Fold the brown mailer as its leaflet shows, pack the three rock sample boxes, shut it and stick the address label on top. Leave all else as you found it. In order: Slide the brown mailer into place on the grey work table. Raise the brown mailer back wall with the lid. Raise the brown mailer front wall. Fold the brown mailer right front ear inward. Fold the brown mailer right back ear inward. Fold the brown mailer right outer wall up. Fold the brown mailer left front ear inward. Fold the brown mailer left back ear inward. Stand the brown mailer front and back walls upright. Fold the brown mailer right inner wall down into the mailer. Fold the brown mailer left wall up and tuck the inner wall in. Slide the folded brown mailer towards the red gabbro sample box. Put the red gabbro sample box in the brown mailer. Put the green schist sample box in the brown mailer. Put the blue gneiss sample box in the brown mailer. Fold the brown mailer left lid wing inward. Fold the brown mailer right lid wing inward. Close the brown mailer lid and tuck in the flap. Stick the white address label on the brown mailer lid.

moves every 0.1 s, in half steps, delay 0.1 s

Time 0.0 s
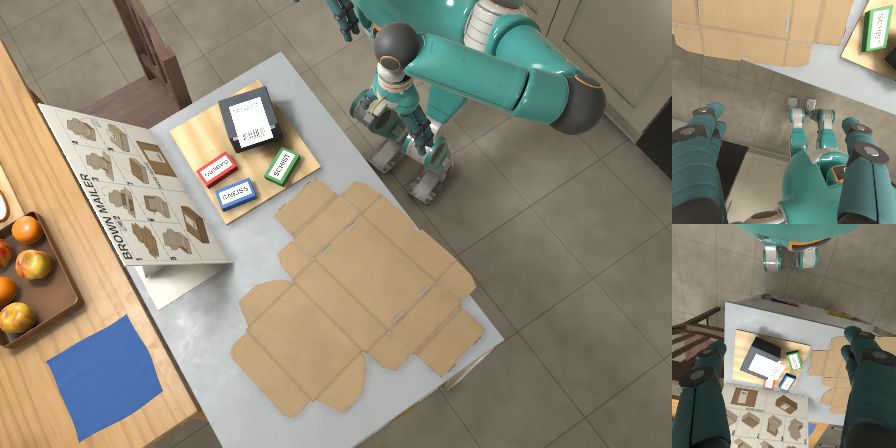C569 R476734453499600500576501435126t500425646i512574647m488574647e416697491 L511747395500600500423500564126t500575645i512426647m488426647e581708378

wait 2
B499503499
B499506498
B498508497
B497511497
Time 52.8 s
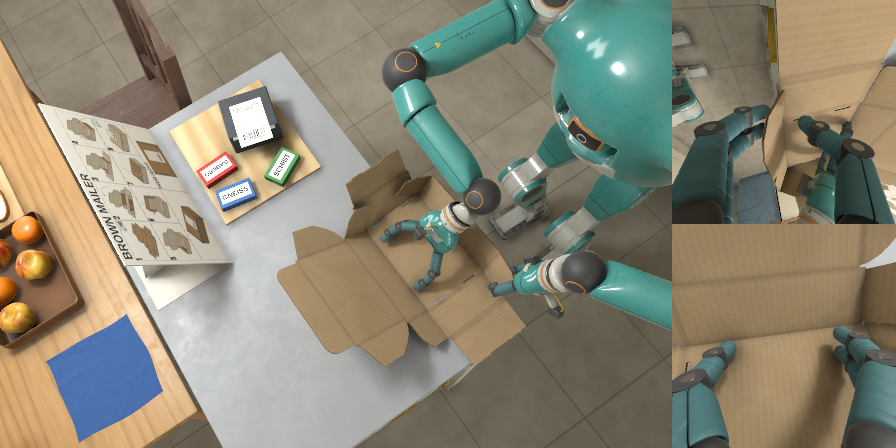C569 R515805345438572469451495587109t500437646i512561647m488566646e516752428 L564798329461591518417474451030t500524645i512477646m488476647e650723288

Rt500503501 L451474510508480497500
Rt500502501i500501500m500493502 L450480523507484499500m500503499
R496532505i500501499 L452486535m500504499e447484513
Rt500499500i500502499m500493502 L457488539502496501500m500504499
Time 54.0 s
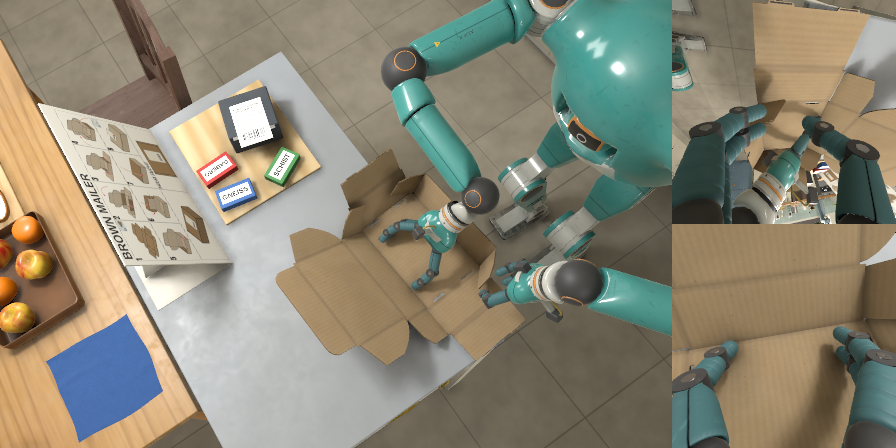C569 R514805345438571468451496587108t500439646i512562647m488567645e516752429 L558785323462589523426486434042t500530645i512471646m488471646e650721288

L473510455539468488500
L471516454541466488500
L470518451544466487500
L470518451544466487500e478524496
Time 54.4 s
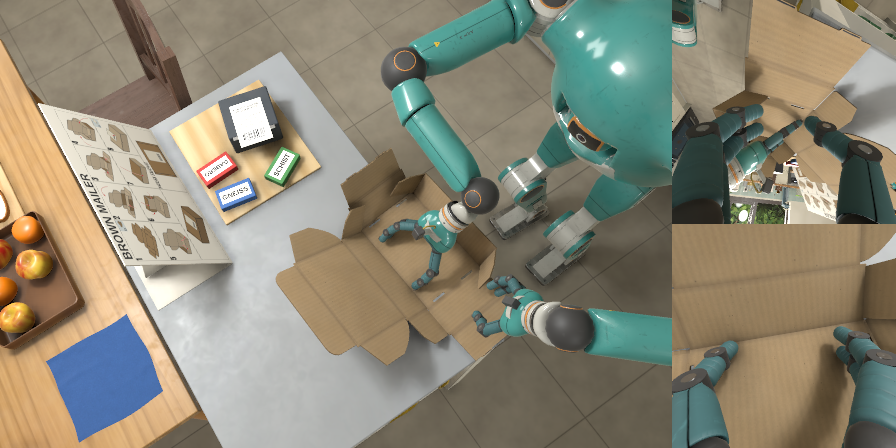C569 R514805345438571468451496587109t500439646i512562647m488567645e516752429 L553786314462584540443513419045t500532645i512469647m488469646e648726287

L467520452540468490500e474526496
L465524454536472491500e469532496
L460536454529478492500e460534499
L459540458522484494500
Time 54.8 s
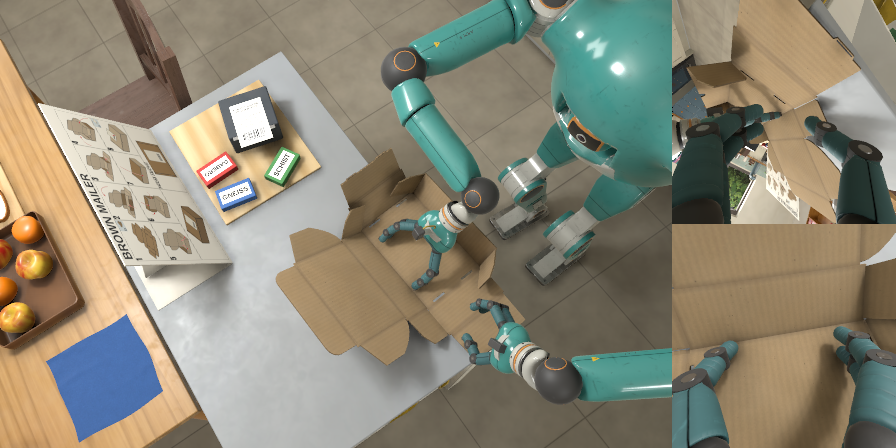C569 R514805345438571468451496587109t500439646i512562647m488567645e516752429 L547790305458572555465542417045t500532645i512469647m488469646e642732286

L472528474512490496500
hold
L497502497
hold
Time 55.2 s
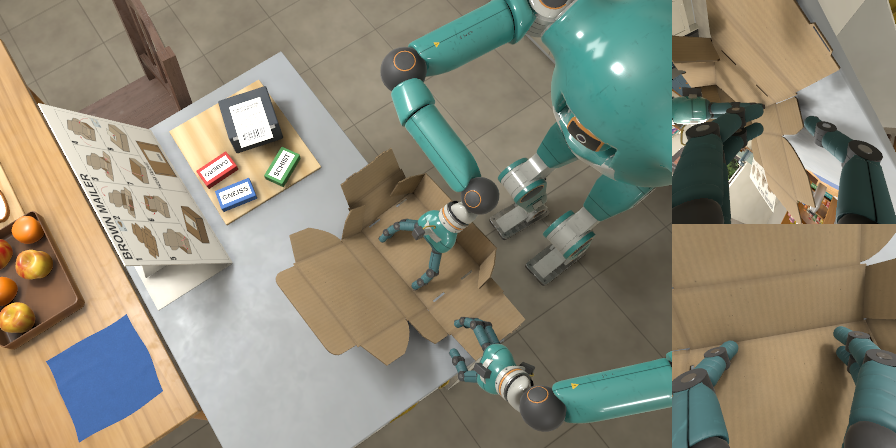C569 R514805345438571468451496587109t500439646i512562647m488567645e516752429 L541795299455567559473552419045t500532645i512469647m488469646e636737286

L494506498
L476520495
L457534494503498499500
L452532507
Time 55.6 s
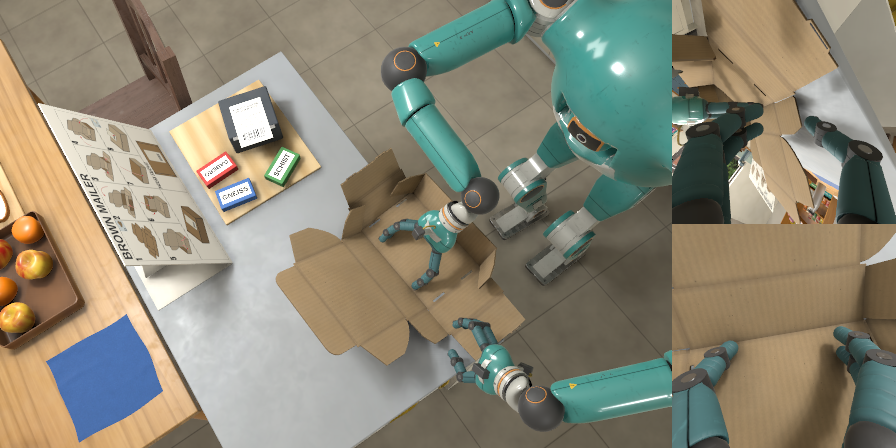C569 R514805345438571468451496587109t500439646i512562647m488567645e516752429 L539797299455568558473552419045t500532645i512469647m488469646e634738287

L458522520498500499500
L469508529492506503500
L481500531489512506500
L493494527483518510500
